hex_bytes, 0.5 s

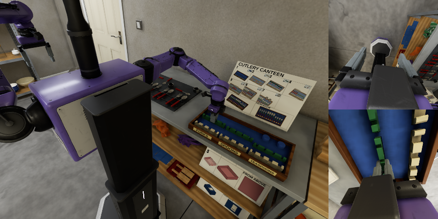R 299 585 691, 9 99 7, -65 12 -75, 11. L -619 304 788, 0 100 0, 67 0 74, 94. Base. Camera 1486, 2 60 80, 100 -3 0

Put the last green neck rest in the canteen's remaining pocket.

7F880A8377697EC803FF7800800800800800800000800800800
